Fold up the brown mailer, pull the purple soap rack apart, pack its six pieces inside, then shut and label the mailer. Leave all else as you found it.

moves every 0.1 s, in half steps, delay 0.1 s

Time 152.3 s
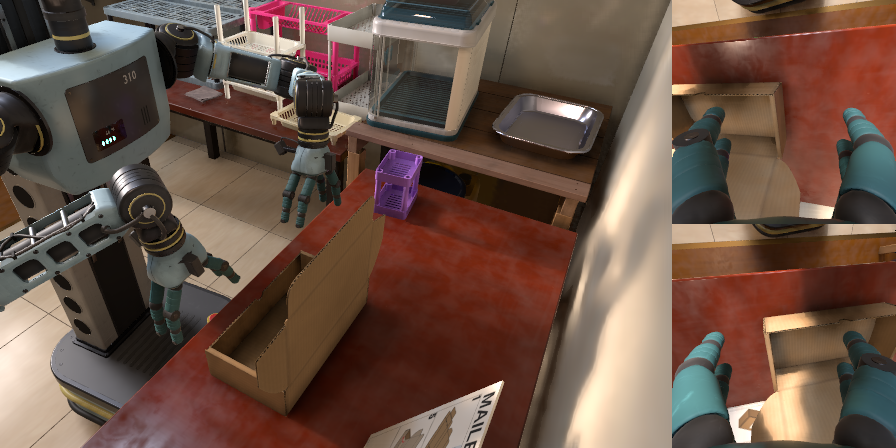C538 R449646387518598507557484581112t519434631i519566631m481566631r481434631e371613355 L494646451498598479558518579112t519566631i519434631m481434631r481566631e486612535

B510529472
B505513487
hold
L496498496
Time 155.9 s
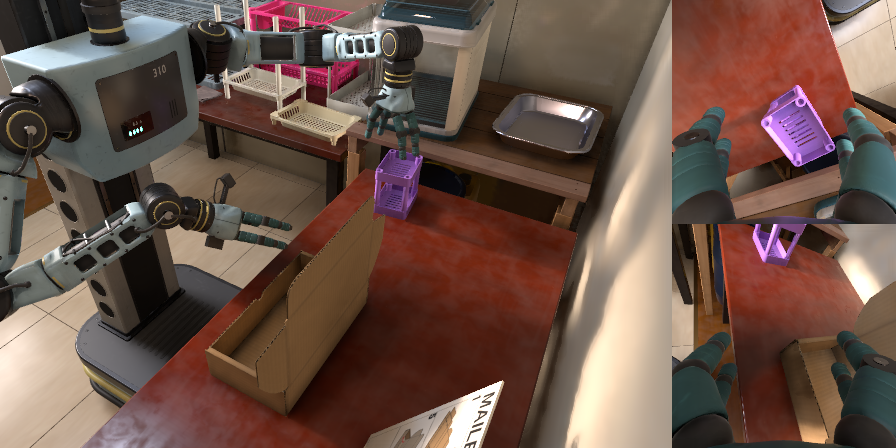C538 R469658445577552536560461430104t519440631i519560631m481560631r481440631e362649390 L536635503499600494441504580112t519566631i519434631m481434631r481566631e489602562

R515520558544520496500 L521498535506452500500
R515520558544520496500 L520498534506454500500
R515520558545518497500 L520498534506454500500
R517520557545516497500 L521498533506452500500
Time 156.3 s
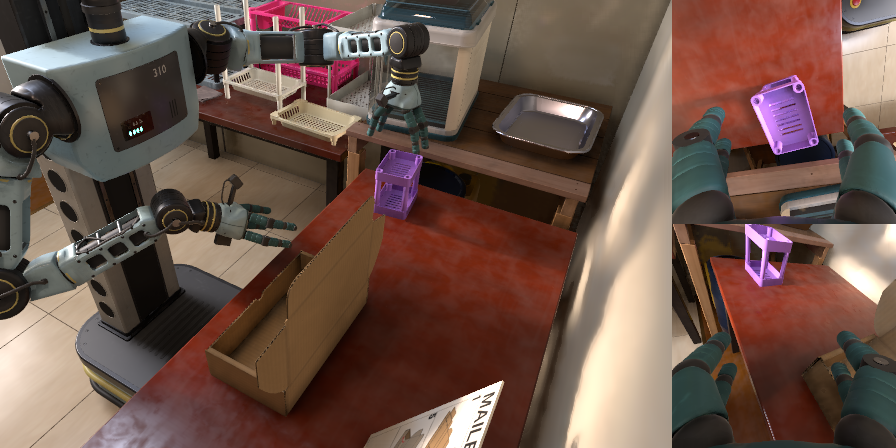C538 R472661454582543539551477417104t519440631i519560631m481560631r481440631e359655400 L540635508499600496423502564112t519566631i519434631m481434631r481566631e489601563

R517520554542514497500 L520498531507454499500
R510514538531510497500 L514498523504468499500
hold
R499502507506502500500
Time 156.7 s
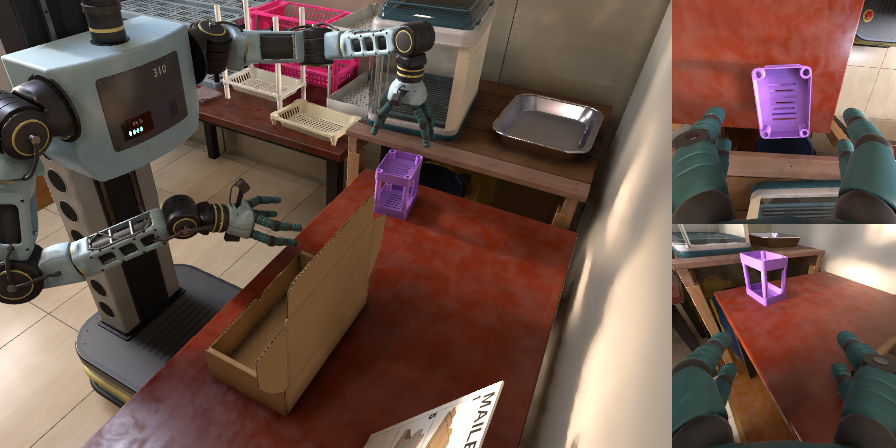C538 R475664463586532541544498410104t519440631i519560631m481560631r481440631e357658413 L543635513500600499409500542112t519566631i519434631m481434631r481566631e489601563

hold
L499498499501500499500
R499498499
hold
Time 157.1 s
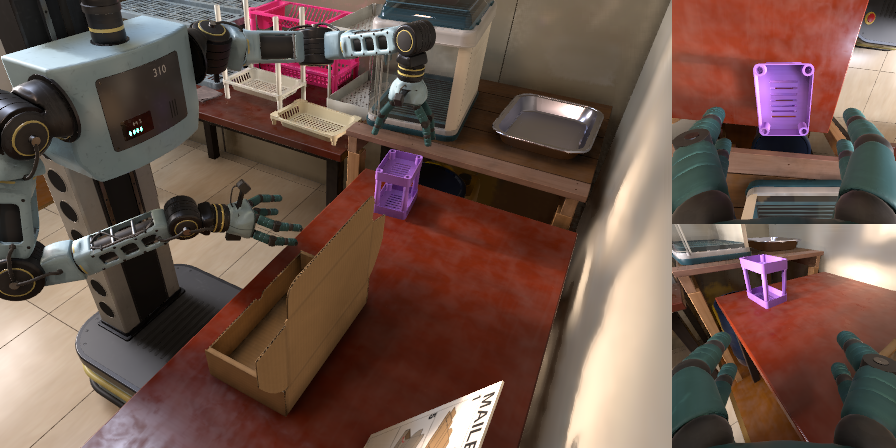C538 R475665464586531541543500410104t519440631i519560631m481560631r481440631e357658414 L544635514500600500408500540112t519566631i519434631m481434631r481566631e489601563

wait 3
L496498499
R497500497
hold
L497496497
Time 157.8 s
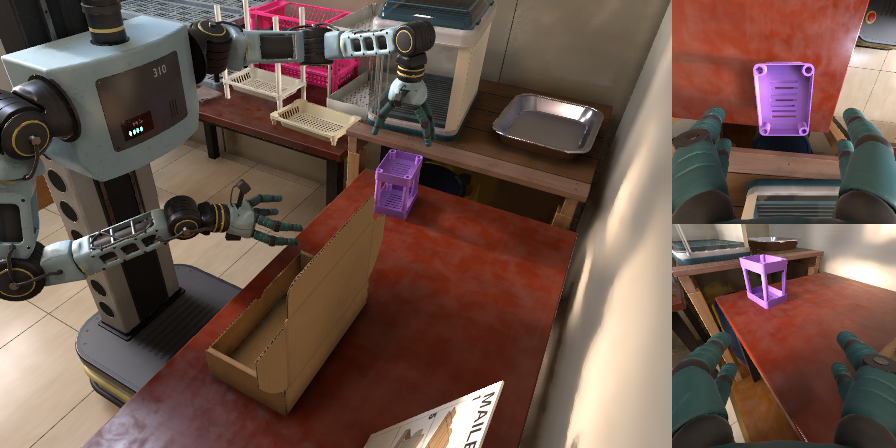C538 R475664463586531541543500410104t519440631i519560631m481560631r481440631e357658414 L544635514500600500408500540112t519566631i519434631m481434631r481566631e489601563

hold
hold
hold
L497538500
L497574500500502500500
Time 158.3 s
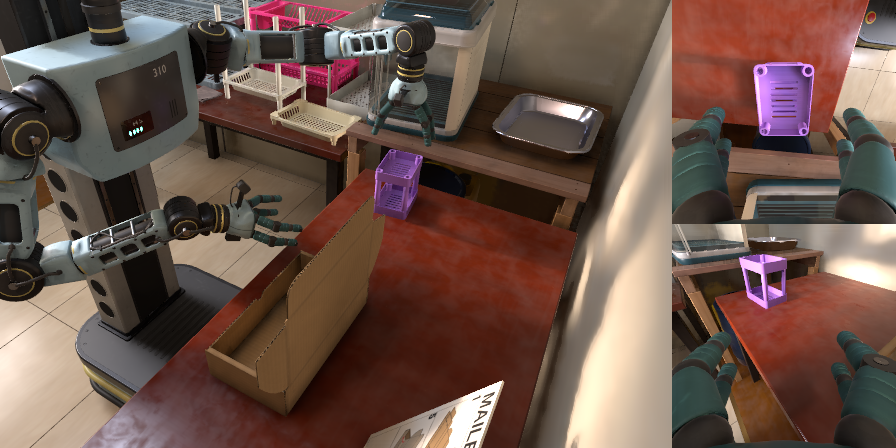C538 R475664463586531541543500410104t519440631i519560631m481560631r481440631e357658414 L544635513500600500408500540112t519566631i519434631m481434631r481566631e489601563

L497598500
L499592499
L499580499
L497570500
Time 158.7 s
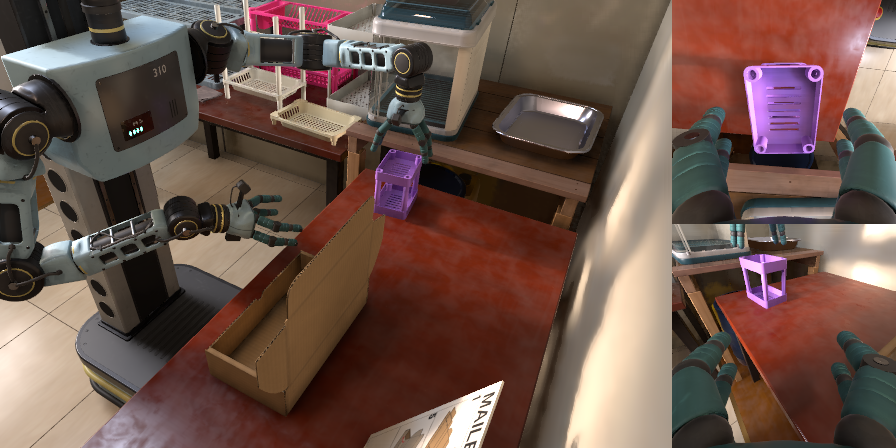C538 R475665463586531541543500410104t519440631i519560631m481560631r481440631e357658414 L544648513500600500409500541112t519566631i519434631m481434631r481566631e488605564

L497564500e496508504
L497558500e496512501
L497540500e499504501
Le497508500
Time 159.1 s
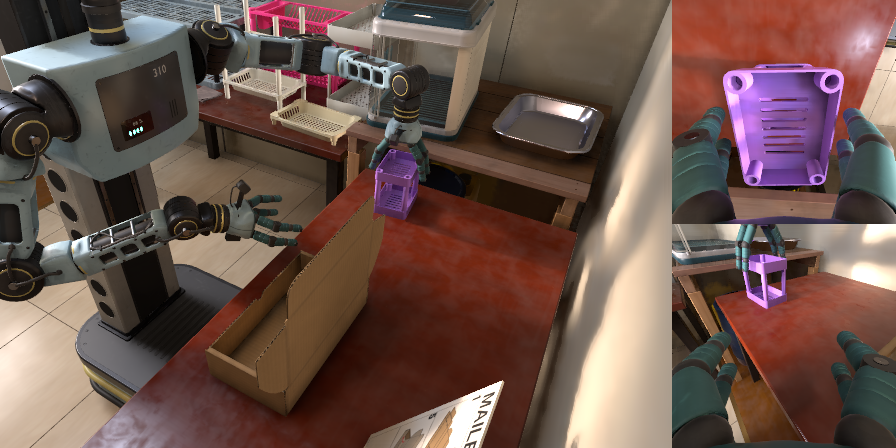C538 R475664463586531541543500410104t519440631i519560631m481560631r481440631e357658414 L544660513500600500409500541112t519566631i519434631m481434631r481566631e487607564

hold
Lt500494500i500506500m500506500r500494500
Lt500488500i500512500m500512500r500488500
Lt500489500i500511500m500511500r500488500
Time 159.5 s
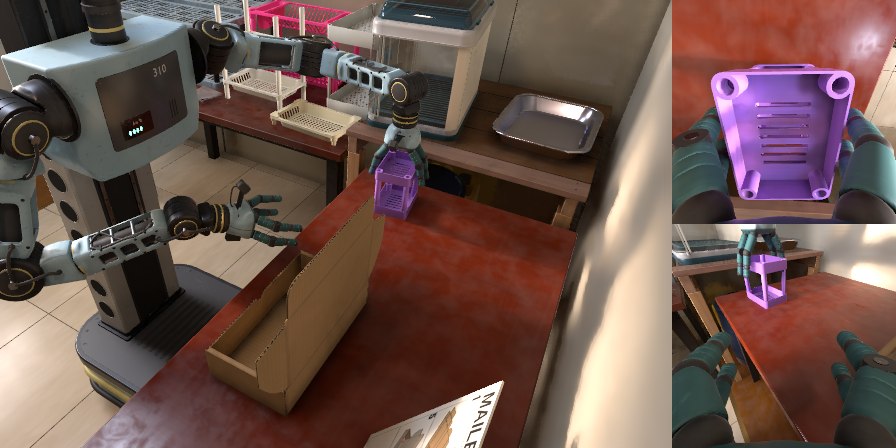C538 R475664463586531541543500410104t519440631i519560631m481560631r481440631e357658414 L544663513500600500409500541112t519564631i519436631m481435631r481565631e486608564

Lt500489500i500511500m500511500r500489500
Lt500489500i500511500m500511500r500489500
Lt500489500i500511500m500511500r500489500
Lt500495501i500509501m500508501r500492501
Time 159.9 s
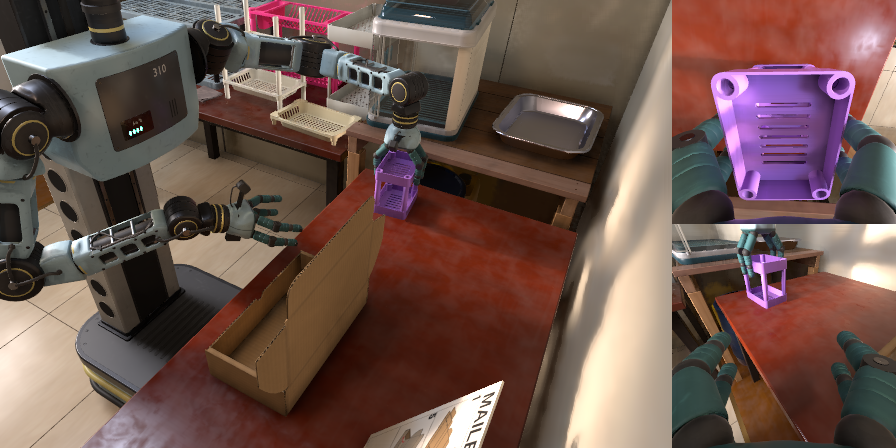C538 R475665463586531541543500410104t519440631i519560631m481560631r481440631e357658414 L544663513500600500409500541086t519550631i519448631m481449631r481552631e486608564

Lt500481500i500531499m500530499r500470499
Lt500467496i500552491m500551491r500450491
Lt500462494i500557486m500556486r500444486
Lt500464494
hold
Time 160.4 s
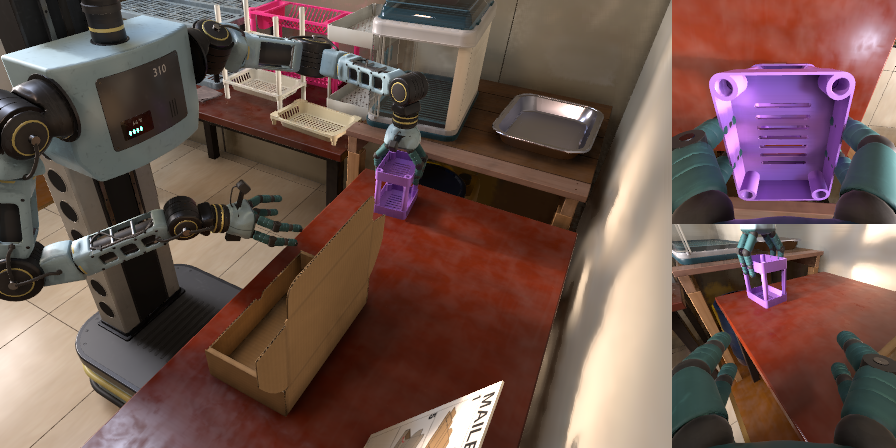C538 R475664463586531541543500410104t519440631i519560631m481560631r481440631e357658414 L544663513500600500409500541081t519547631i519450631m481451631r481548631e486608564

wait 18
L490464490
L477436480500504500500
L459432462500514500500
R497498500 L444452446500526500500
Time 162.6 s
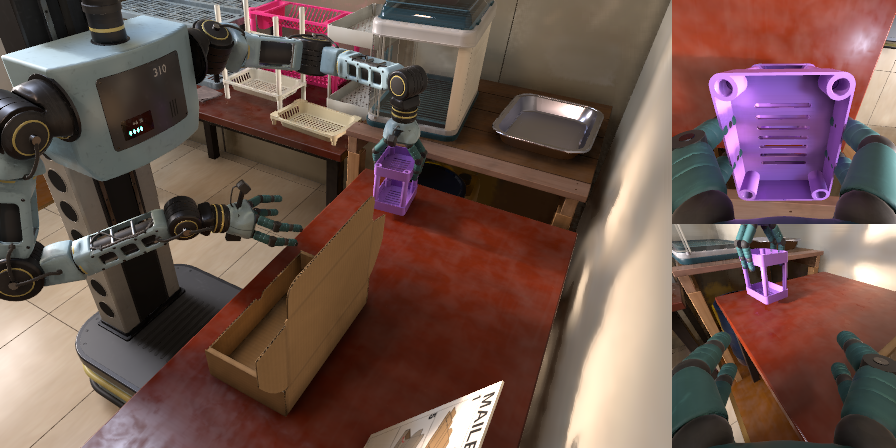C538 R475664463586531541543500410104t519440631i519560631m481560631r481440631e357658414 L542657512500600500409500542081t519547631i519450631m481451631r481548631e487607564

L434476436500538500500
L430490432500546500500
L428496433500550500500
L427498435500550500500
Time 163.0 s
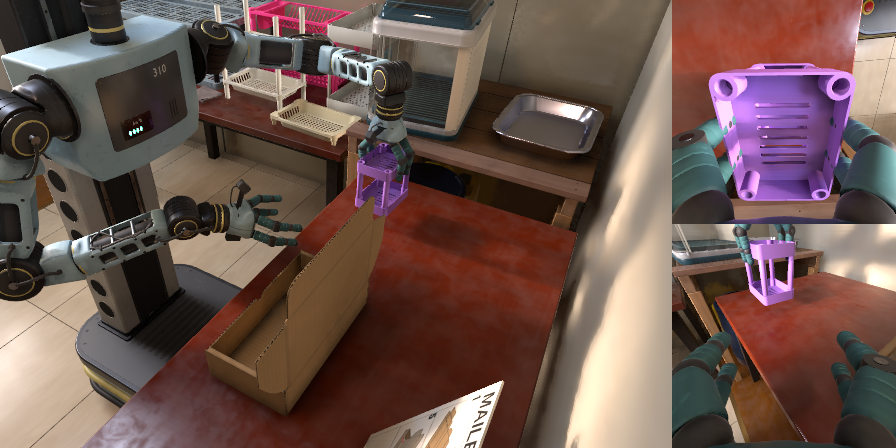C538 R475664463586531541543500410104t519440631i519560631m481560631r481440631e357658414 L530653500501600500423501563081t519547631i519450631m481451631r481548631e487607563

L428498433500550503500e511506477
L427498432500550503500
L430498432499550501500
L429502435500546500500
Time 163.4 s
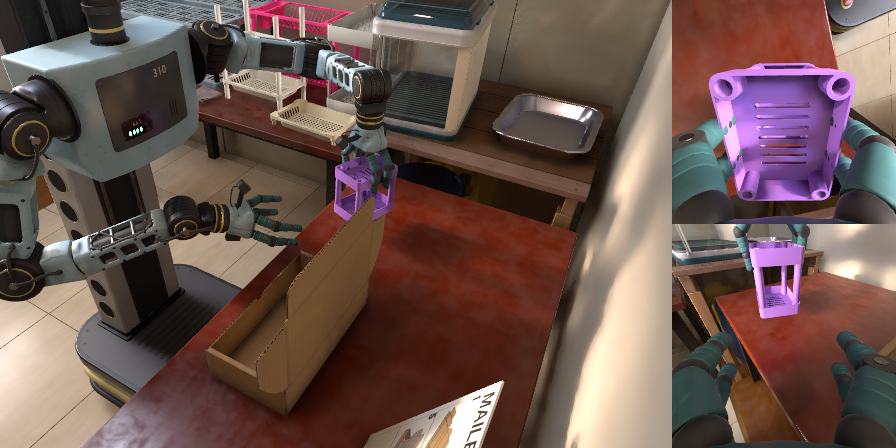C538 R475664463586531541543500410104t519440631i519560631m481560631r481440631e357658414 L518653489500600500444500583081t519547631i519450631m481451631r481548631e489609559

L437522442500534500500
L446544452
L466554469
L482550484
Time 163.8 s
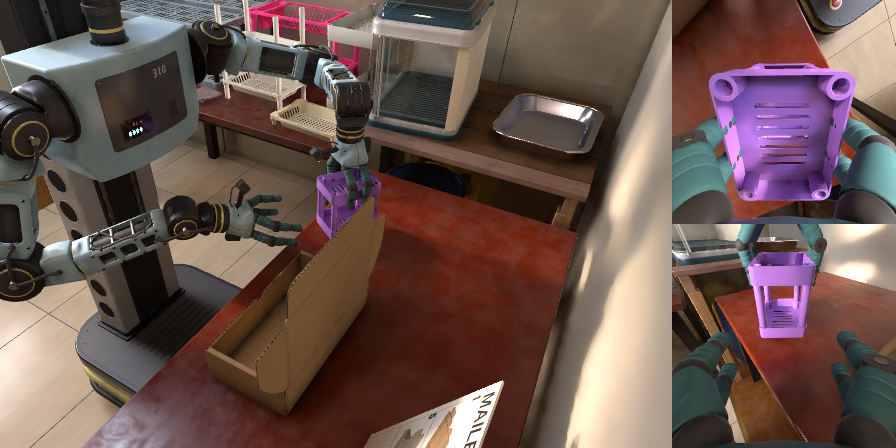C538 R475664463586531541543500410104t519440631i519560631m481560631r481440631e357658414 L509658480500600500457500590081t519547631i519450631m481451631r481548631e490613554

L493530496
hold
hold
hold
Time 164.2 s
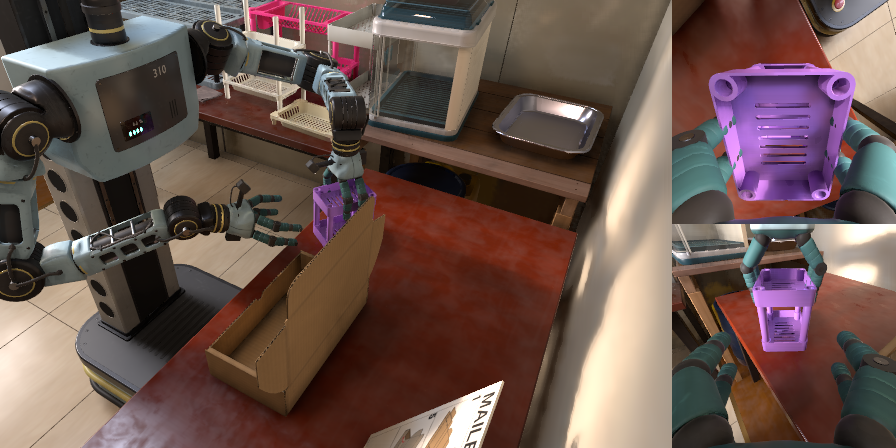C538 R475664463586531541543500410104t519440631i519560631m481560631r481440631e357658414 L508663480500600500457500590081t519547631i519450631m481451631r481548631e490614553

R532518516503500494500
R565536531504500490500
R588544543506498489500
R589538544504498490500
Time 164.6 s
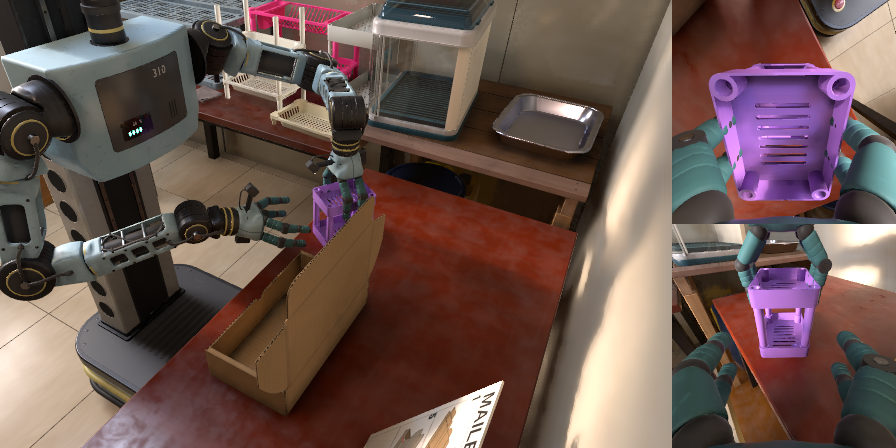C538 R481668466587528541543500410104t519440631i519560631m481560631r481440631e361659416 L508662480500600500457500590081t519547631i519450631m481451631r481548631e490614554

R582526540
R573516537
R566506533
R559504531
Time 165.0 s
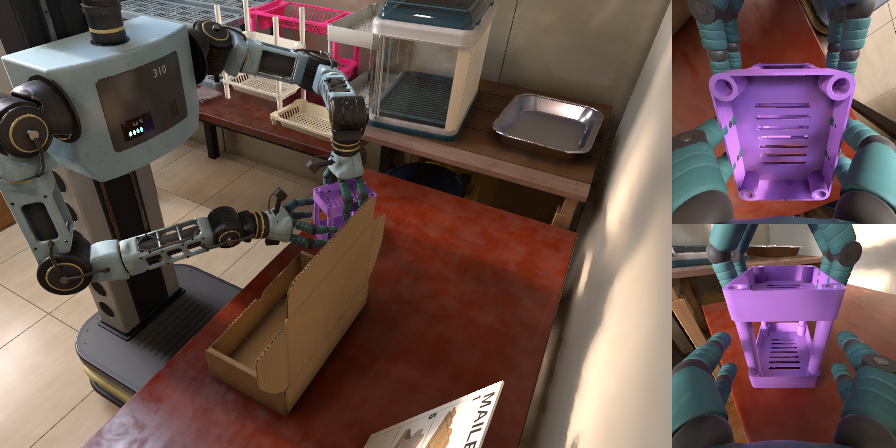C538 R497673474587524542544500410104t519440631i519560631m481560631r481440631e378661422 L508662480500600500457500590081t519547631i519450631m481451631r481548631e490614554

R554500526e559492520
R545500523e551490517
R530498516e537492511
R514498509
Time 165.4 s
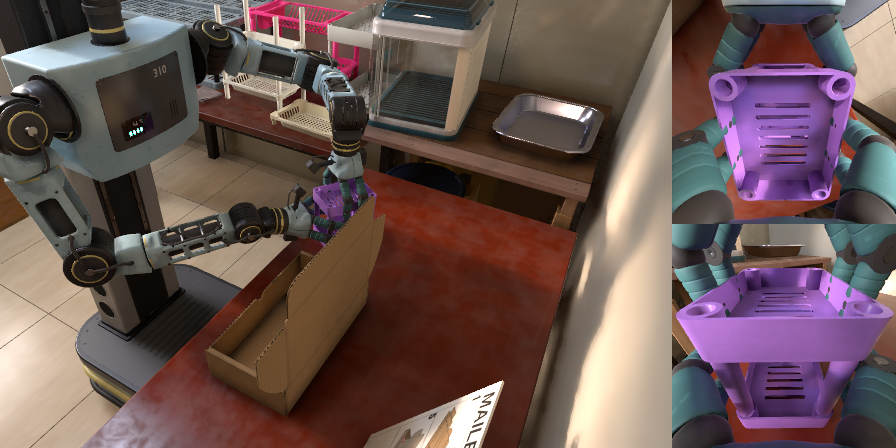C538 R505673478587524542544500410104t519440631i519560631m481560631r481440631e385660425 L508662480500600500457500590081t519547631i519450631m481451631r481548631e490614554

hold
Rm500494500r500505500
Rm500488500r500511499
R501498501m500488500r500511499
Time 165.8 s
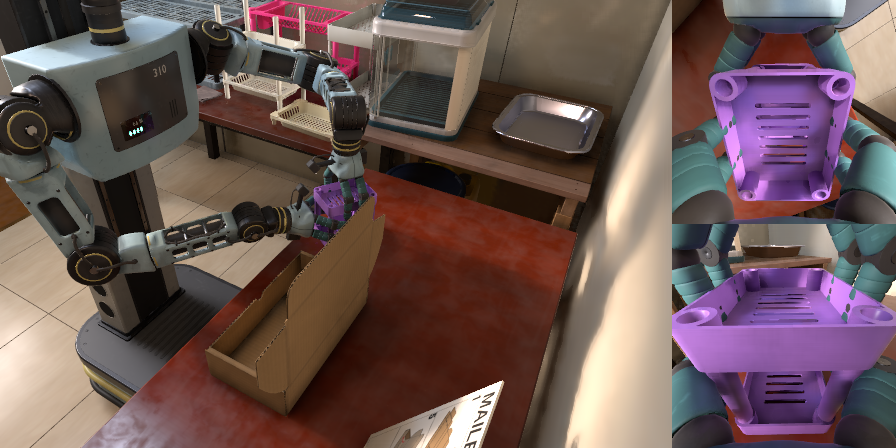C538 R505673478587524542544500410106t519440631i519562631m481557631r481443632e386659426 L509662480501600500457500590081t519547631i519450631m481451631r481548631e490614554

Rm500488500r500511500
Rt500501500i500498501m500499500r500501500
Rt500507502i500489503m500494501r500507501
hold
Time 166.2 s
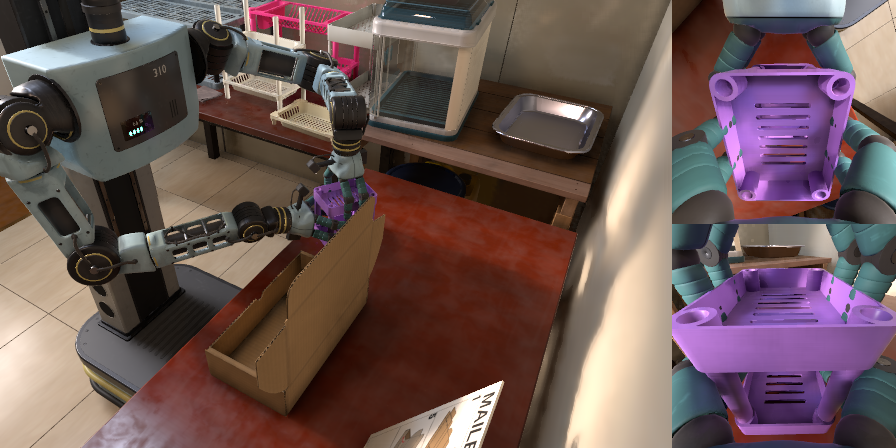C538 R506673478587524542544500410104t519441631i519560631m481546631r481453631e386659426 L509662480501600500457500590081t519547631i519450631m481451631r481548631e490614554

Rt500505501i500490502
hold
hold
Ri500495501
Ri500496501m500498500
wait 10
R501500501
R501506501
R501516501
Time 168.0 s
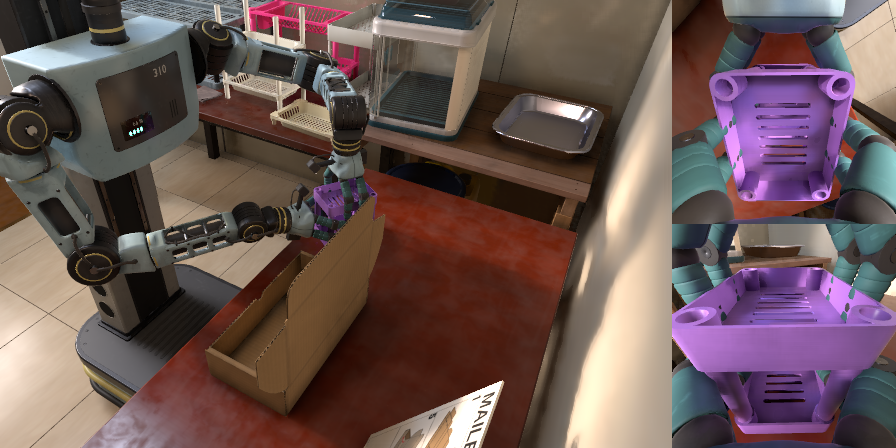C538 R506673478587524542544500410096t519444632i519555632m481543632r481458632e386659426 L509662480501600500457500590081t519547631i519450631m481451631r481548631e490614554

R501524501
R500528500 Lr500447486
R500524500
Ri500495502
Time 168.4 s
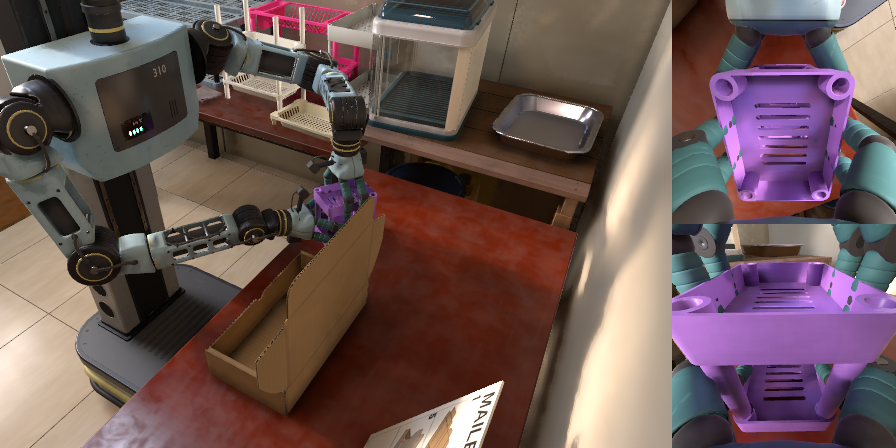C538 R506675478588523542544500410095t519444632i519555632m481543632r481458632e387659425 L509663480501600500457500590081t519547631i519450631m481451631r481548631e490614554

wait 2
R499522501
R499526501
L496490496
L496484496
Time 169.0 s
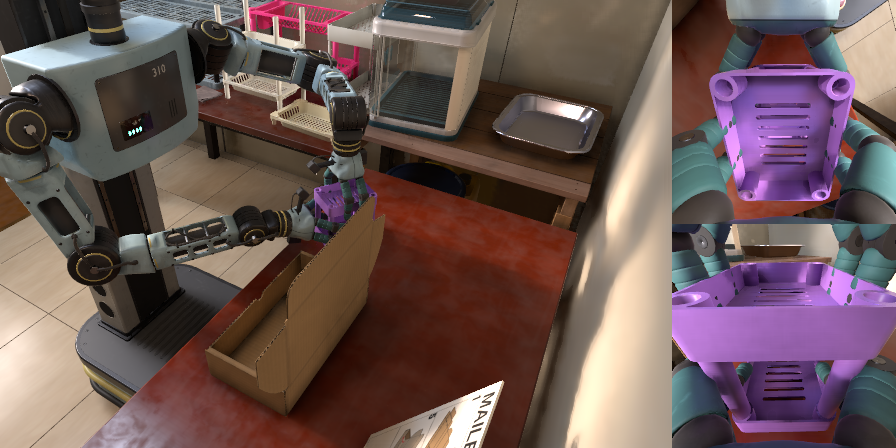C538 R506675478588523542544500410095t519444632i519555632m481542632r481457632e387659425 L509663480501600500457500590081t518547631i519450631m481451631r481548631e490614554

L496478496
L494474494
R499526501494500503500 L494474494504502504500r500446486
R499526501492500500500 L496474496513502507500
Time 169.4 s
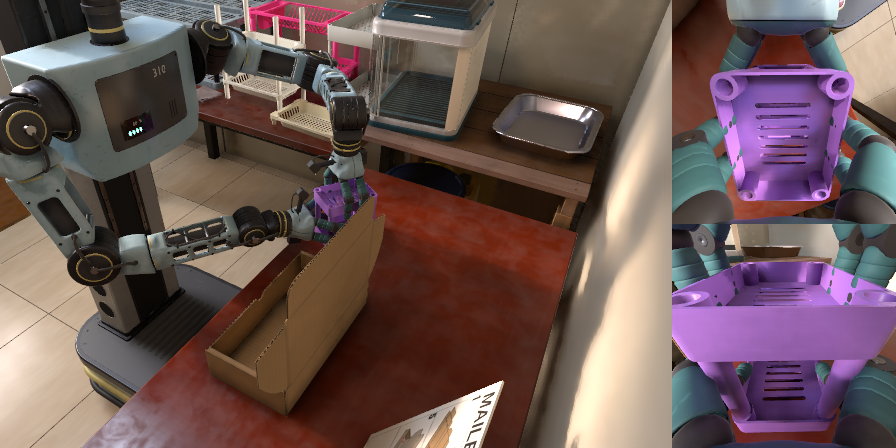C538 R506675478588522543544500410095t519444632i519555632m481542632r481457632e387659425 L509663480500600500457500590081t518547631i519450631m481451631r481548631e490614554

R499526501487500499500 L497474494518502510500
L497474494520500511500
R499528501492500503500 L496474496504500504500
R499530501499500507500 L494476497487500496500
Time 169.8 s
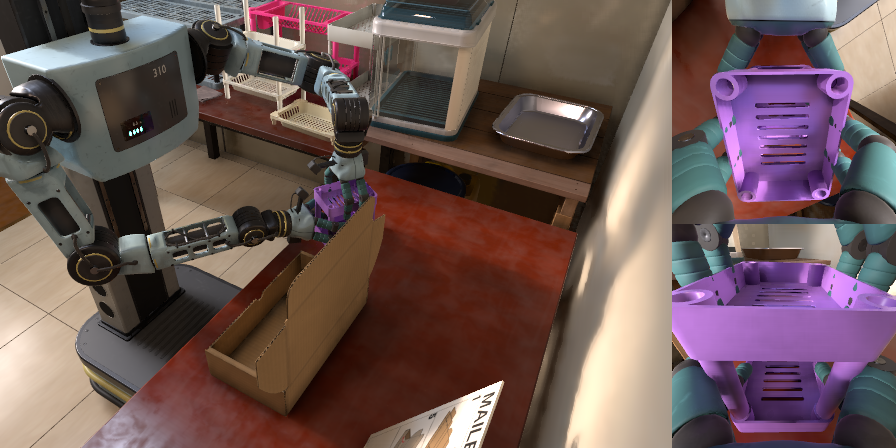C538 R506674478588521542543499410095t519444632i519555632m481541632r481457631e387659426 L509662480498600506457494590081t518547631i519450631m481451631r481548632e491614550

R500530500503500508500 L494476500475500489500
R500528500508500511500 L494474500468500487500
L494474497472502489500
R500528497
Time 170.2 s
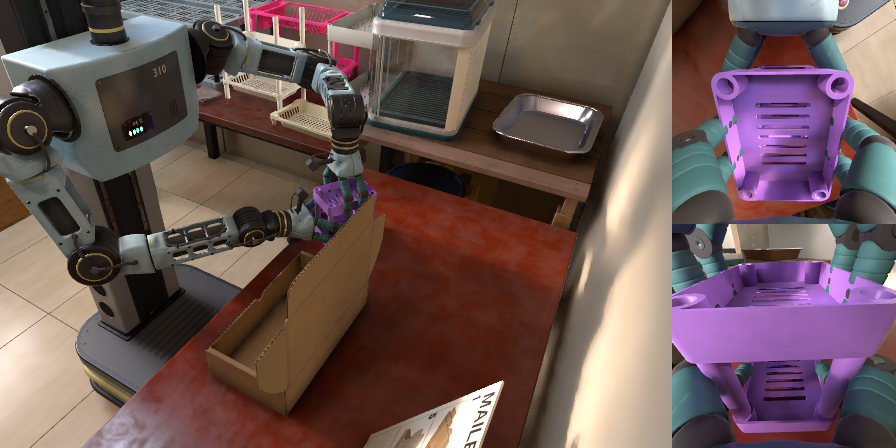C538 R506675479588521543543502410095t519443631i519553633m481542631r481458632e387659425 L509662480503600495457506590082t518548631i519450631m481451631r481549631e488613558

L496478496
hold
hold
R500526500500500508500 L497478494506500503500
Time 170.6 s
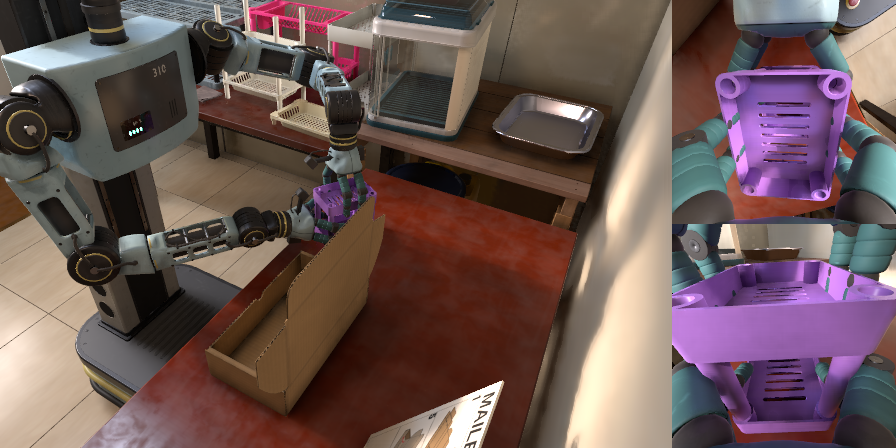C538 R506675478588521543543502410095t519443631i519553633m481542631r481458632e387659425 L509661480505600491457510590082t518548631i519450631m481451632r481550631e488613559

R500526500493500504500 L499478493518500510500
R500526500487500501500 L499478493530500516500
R499528501482500499500 L497478494534500517500
R499528501487500501500 L496480496521500510500
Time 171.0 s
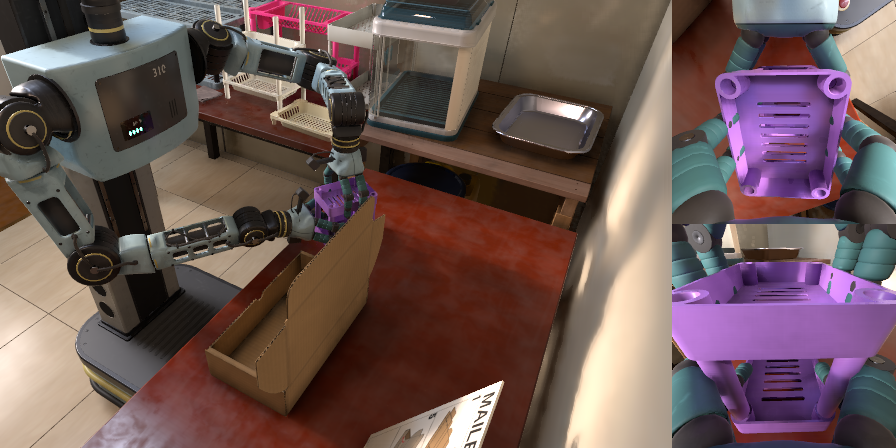C538 R506675478588521542543501410094t519443632i519554633m481541632r481457632e387659426 L509661480501600499457502590083t518549631i519450631m481451631r481550631e490614554

R497526500496498504500 L496482496501502501500
R497528500501498507500t500503501i500494501m500498500r500502501 L493484499487500493500
R499526501503500508500 L494484500479500490500
R499526499507500510500 L496484499476500487500
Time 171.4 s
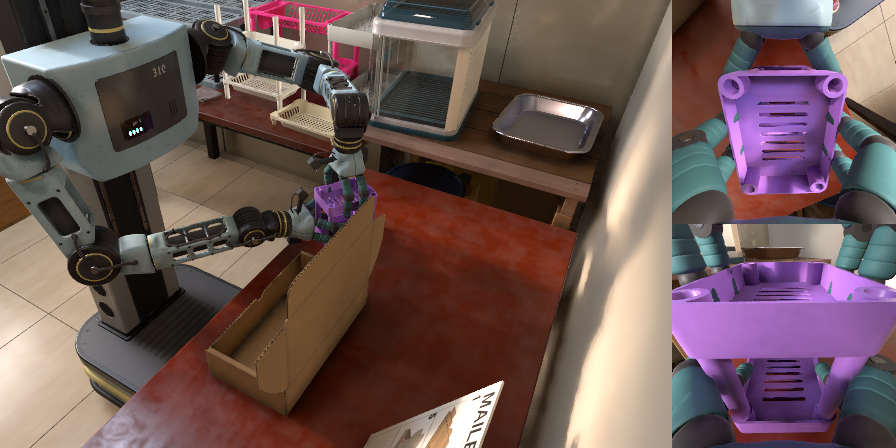C538 R506675478588521543544500410093t519444632i519554632m481542632r481459632e387659426 L509660480500600500457500590083t518549631i519450631m481450631r481549632e490614554

R500526497510500513500 L496484496472502486500
R500526497513498513500 L496484496473502487500
Rt500502501i500498501m500499501r500499500
L497490497
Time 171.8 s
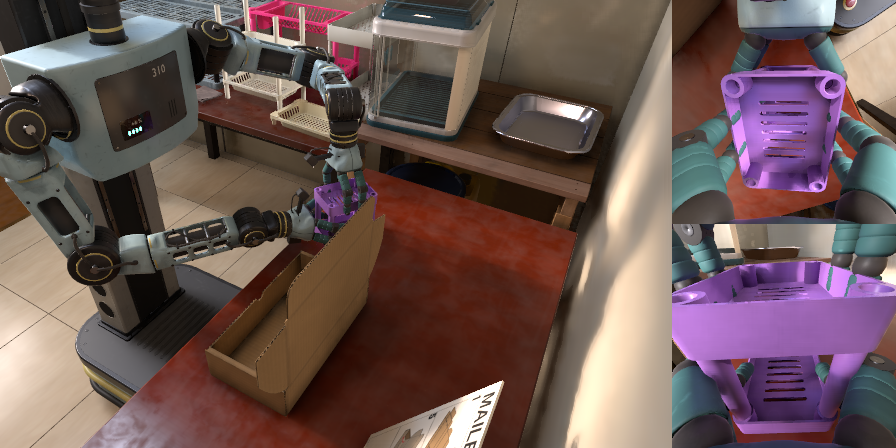C538 R506675478588521543543503410092t519444632i519552633m481542631r481459632e387659425 L508659480505600491457510590083t518549630i519450631m481451632r481550631e488613558

hold
hold
R499526499504500510500 L499488496493502504500
R500526500503500508500 L499484496494502514500e503492500
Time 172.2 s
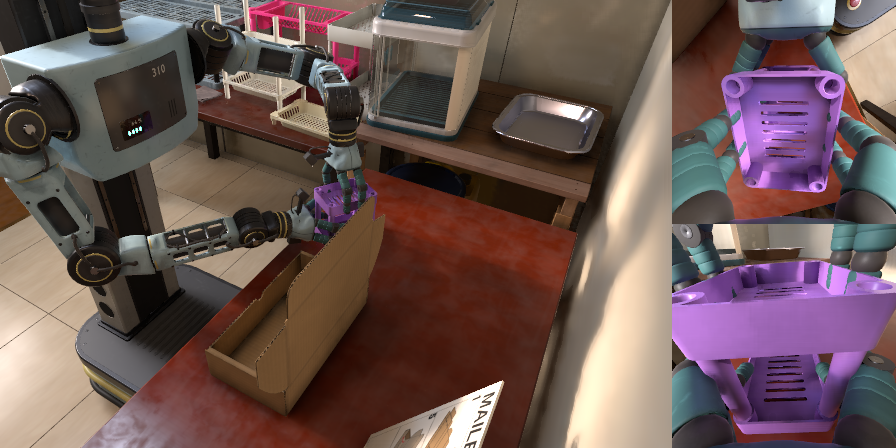C538 R506675478588521543544503410093t519443632i519552633m481543632r481459632e387659425 L508659480505599490457511590083t518549630i519450631m481451632r481550631e488613559

R500526500500500508500 L500482494496502521500e506492494
R500526500499500507500 L499478496499500521500e509490489
L499478496503500506500
L496480496510500487500
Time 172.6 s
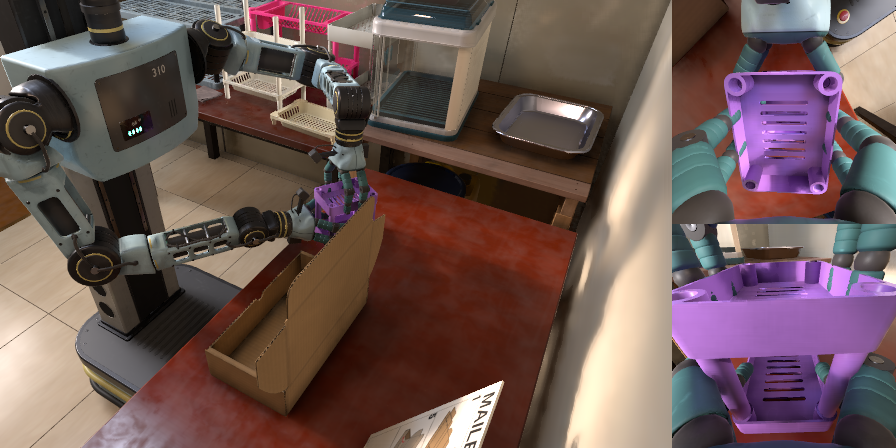C538 R506675478588522543544501410094t519443632i519552633m481542632r481458632e387659425 L509659480496600491457506590083t518549631i519450632m481451631r481550631e489613558

R497526500 L493480496514500475500
L493480496516500470500
L494482497513500476500
hold
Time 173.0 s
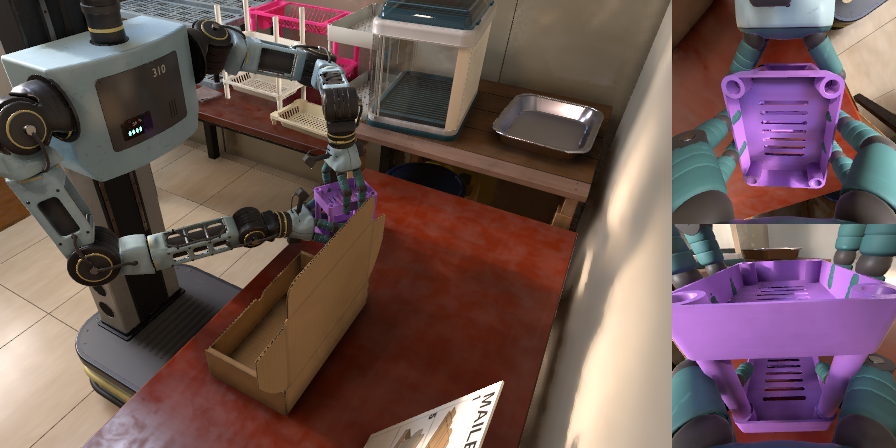C538 R506675478588521543543502410094t519443632i519553633m481542632r481458632e387659425 L508658480510599498457506590083t519549631i519450631m481451632r481550632e490612555

hold
hold
hold
R499526501494500506500 L500484497510500507500
R499526501489500503500 L501482496518500518500
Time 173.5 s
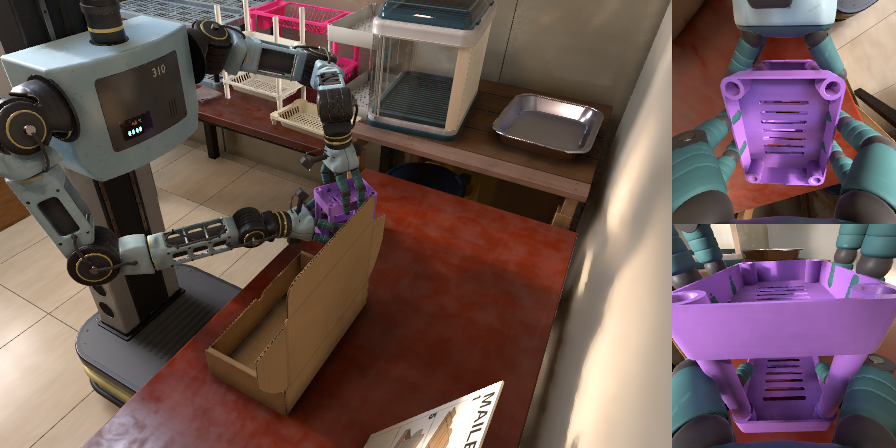C538 R506675478588521543543501410094t519443632i519553633m481542632r481458632e387659425 L508658480511599499457506590083t519549631i519450631m481451632r481550632e490612555

R499526501484500501500 L501480496524500527500
R499526501483500500500 L501480496525498528500e521488445
R497526500489498503500t500503501i500496501m500498500r500501500 L499482496510500516500e514478475
R497526500496498507500t500504501i500494501m500496500r500503500 L497484497493500501500e503478511
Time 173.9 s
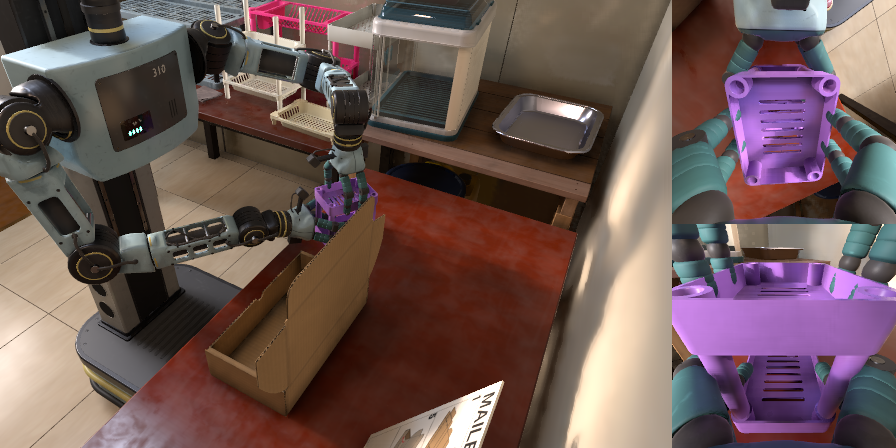C538 R506675478588521542543498410093t519445632i519554632m481542632r481458632e387659427 L509657480497600508457491590083t518549631i519450631m481450631r481549632e492611549

R497526500501498510500t500504501i500492502m500495500r500504501 L497486500480500491500
R499526499506500511500t500505501i500491502m500494500r500505501 L496486501473500487500
R499526499510500513500t500506501i500490502m500492500r500506500 L497488500466502486500
R499526499513498513500t500506501i500489502m500491500r500508500 L497490500465502484500
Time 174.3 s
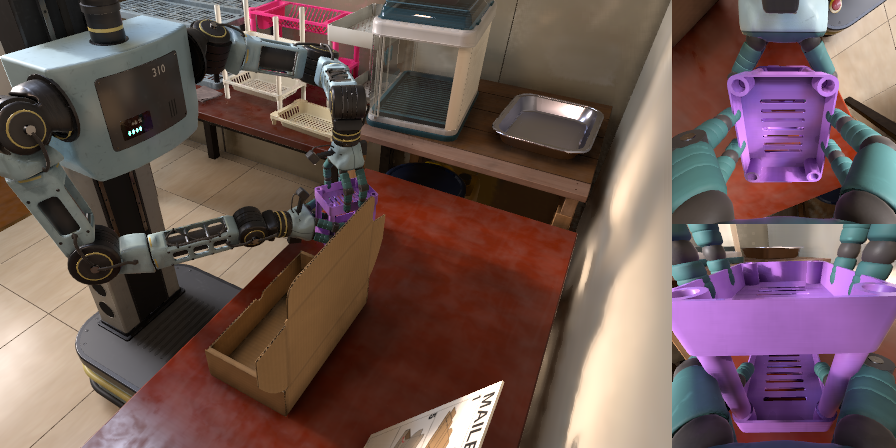C538 R506675478588521543543502410087t519447633i519550633m481541632r481459632e387659426 L508656480503600497457504590083t518548630i519450632m481450632r481549632e490609556

R499526499t500507501i500489501m500489500r500510500 L497494500472500489500
Rt500507501i500489501m500488499r500510499 L499496499480500491500
R499526499508500511500t500508501i500489501m500486499r500511499
Rt500508501i500488501m500484499r500512499
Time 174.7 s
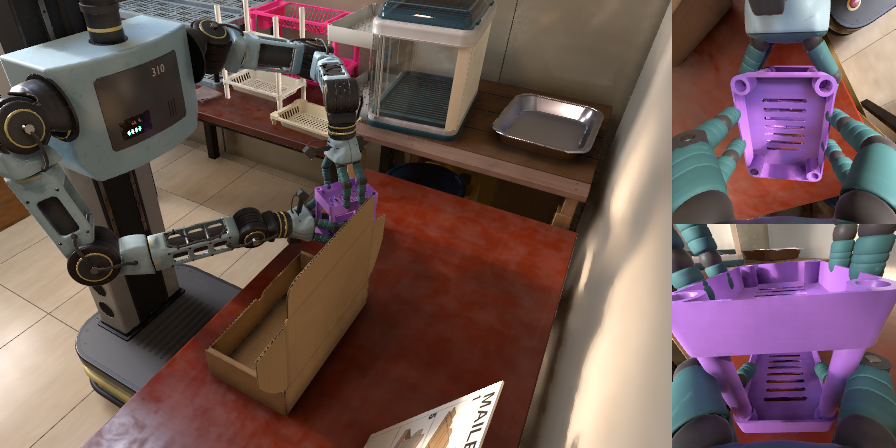C538 R506675478588521543544503410079t519450632i519545633m481541632r481462632e387659425 L508655480506599489457513590082t518548630i519450632m481451632r481549632e488609560

R499526499t500508501i500488501m500483499r500512499
Rt500506501i500484501m500482499r500512499 Lt500463487i500535480m500534480r500449475
Rt500505501i500482501m500480498r500513499 Lt500472491i500509495m500509495r500461482
Rt500505501i500481502m500478498r500514499 L507502479t500483496i500492506m500492506r500474490
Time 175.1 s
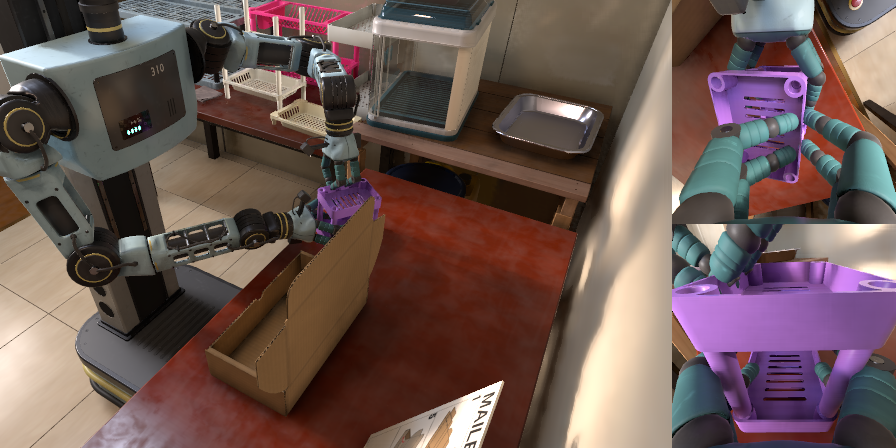C538 R507674477588520544543509410074t519457633i519547632m481542632r481465631e388659423 L507655482507599487458515589000t518522628i519507616m481507616r481522629e487608563

Rt500505500i500480501m500476497r500515498 Lt500492499i500481511m500481512r500486496
Rt500506500i500479501m500475497r500516498 Lt500496500i500479510m500479511r500492498
Rt500506500i500477501m500473497r500517498 Lt500497501i500483507m500483507r500494499
Rt500506500i500477501m500472496r500518497 Lt501495500i500489504m500489503r500493499
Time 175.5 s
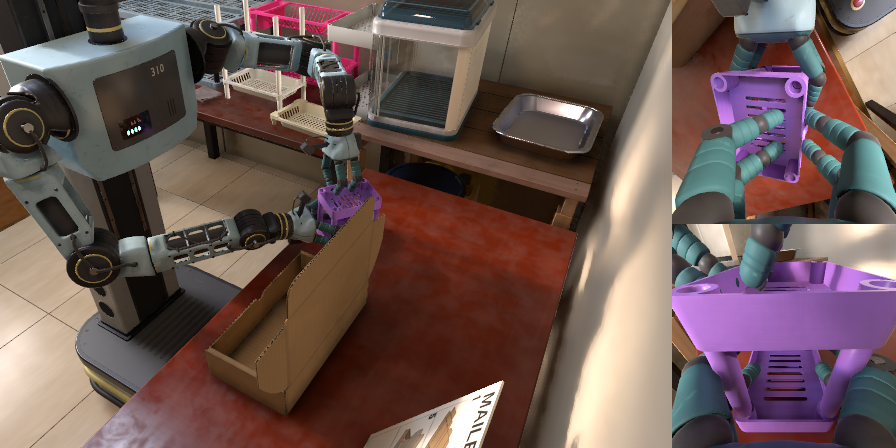C538 R507674477588520544543509410068t519460633i519544632m481542632r481466631e388659423 L507655481507599486458516589021t518526630i519489627m481489627r481527630e487608563

Ri500477501m500470496r500520497 Lt501494500i500492502m500492502r500492499
Rt500507500i500476500m500469495r500521496 Lt501493499i500494501m500494501r500492499
Rt500507500i500475500m500468494r500522496 Lt500493499i500495501m500495501r500492499
Rt500505501i500478501m500470496r500520497 Li500496501m500496501
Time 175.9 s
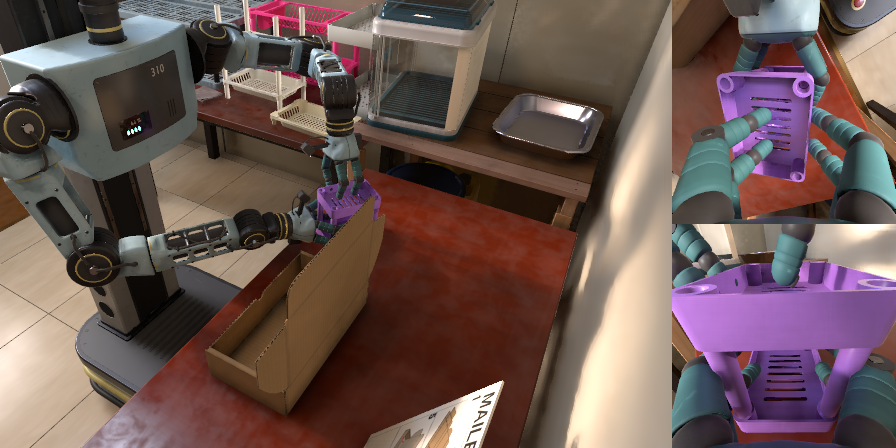C538 R506674477588520543543507410063t519462633i519541631m481542632r481467631e388659424 L508655481507599486458516589037t519532631i519479630m481479630r481533631e487608563

Rt500497501i500490502m500480498r500509499 L501502499500500500500i500497501m500496501r500491499
Rt500496501i500492503m500481499r500508500
L503502497
Ri500489502
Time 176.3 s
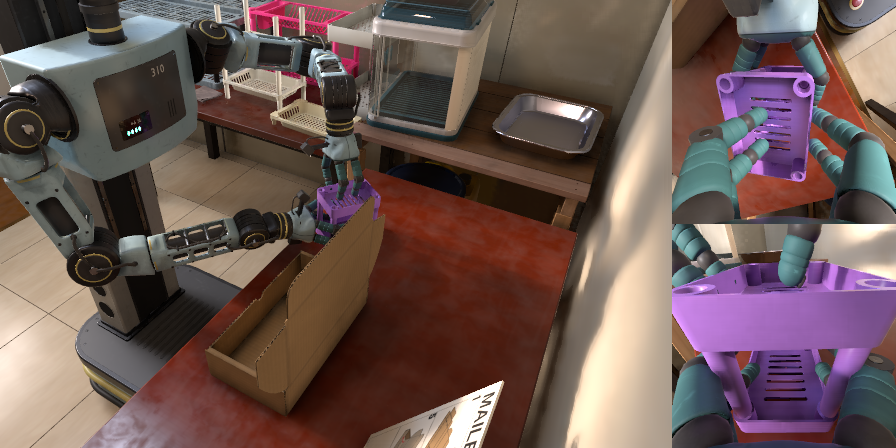C538 R506674477588520543543506410071t519457633i519544632m481542632r481466631e388659424 L507655481507599486459515590040t518532631i519476631m481476631r481533632e487608563

hold
L501502499500500500500
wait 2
L503500497
hold
Rt500510500i500477500m500472496r500520497 Lt500496500r500495500
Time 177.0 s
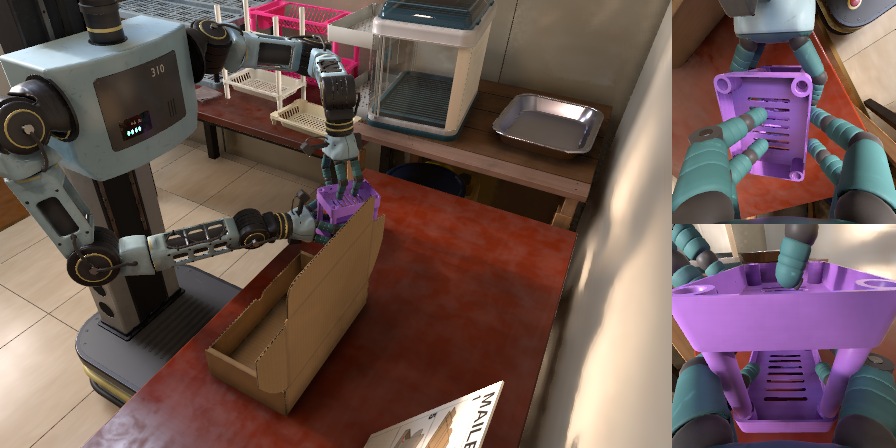C538 R506675477588520543543505410073t519456633i519545632m481542632r481466631e388659425 L507655482507599487459515590038t518530631i519476631m481475631r481531632e487608563

Rt500523498i500457493m500454487r500537489 Lt500499500r500499500
Rt500525497i500455491m500451484r500540486 Lt500502500i500498500m500498500r500502500
Rt500517499i500463494m500454487r500535489 Lt500503500i500496500m500496500r500503500
Rt500504501i500480500m500463492r500523495 Lt500505499i500491500m500491500r500505499
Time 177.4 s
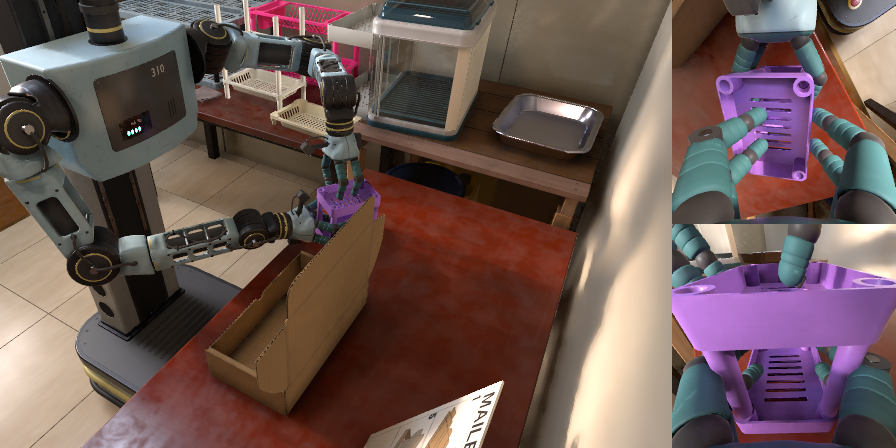C538 R506675477588520542542505409048t519468631i519532630m481542632r481470630e387659425 L507655482507599487459515590043t518534632i519475631m481474631r481535632e487608563

Rt500495503i500493504m500474497r500511500 Lt500512499i500483500m500484500r500512499
Rt500489502i500504504m500485499r500501502 Lt500512499r500512499
Rt500488501i500508503m500493500r500495502 Lt500506500i500490500m500490500r500506499
Lt500499500r500499500
